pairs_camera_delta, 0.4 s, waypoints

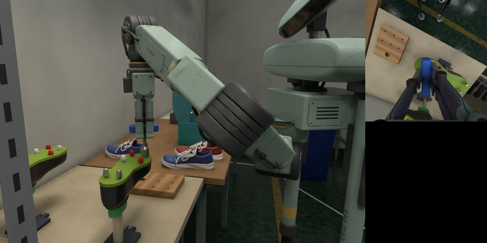R -99 23 728, 1 98 21, 21 20 -96, 16. Camera 420, 0 -98 -21

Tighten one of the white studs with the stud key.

position x=-1 y=-6 z=-1 rotation rx=+0.0 ry=-32.6 rz=-6.2 grip=-16
